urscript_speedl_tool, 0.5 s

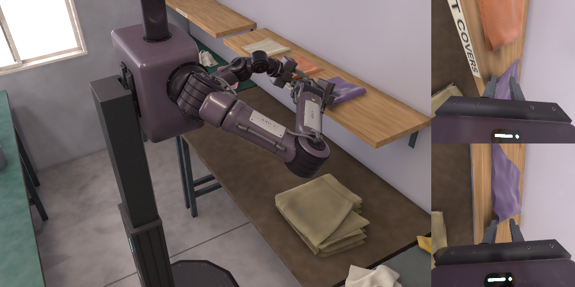R 372 775 1275, 65 51 56, 39 -86 33, 28. L 290 777 1437, 84 52 19, 50 -86 12, 28. Base. Camera 1176, -4 59 80, 100 7 0

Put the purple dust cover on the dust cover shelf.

speedl(in_tool([-0.015, 0.010, -0.057, 0.01, -0.01, -0.01]), a=5) # right
rq_move(175) # right
speedl(in_tool([0.014, 0.012, -0.057, 0.00, 0.02, 0.00]), a=5) # left
rq_move(174) # left
set_base([0.000, 0.000, 0.000])
